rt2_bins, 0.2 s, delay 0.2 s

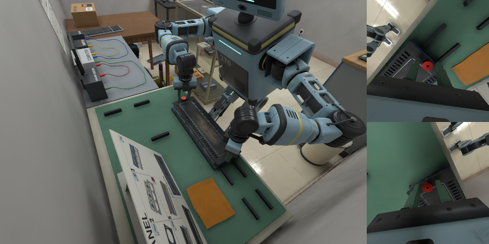R 421 19 929, 0 0 -100, -94 34 0, 39. L 424 409 927, 0 1 -100, 84 54 1, 39. Base. Camera 788 614 1515, -36 -56 -75, -87 48 5

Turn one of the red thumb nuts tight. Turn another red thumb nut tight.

0 128 128 128 128 128 125 255 128 128 128 128 128 124 255 128 128 128
